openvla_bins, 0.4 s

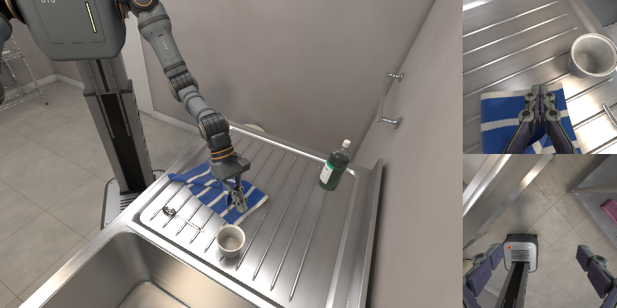R -561 118 479, -5 74 67, -96 15 -24, 106. L 28 143 682, 32 93 20, -80 37 -48, 0. Camera 601, 5 -74 -67

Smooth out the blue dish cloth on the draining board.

128 128 128 128 128 128 255 125 135 135 129 128 127 1
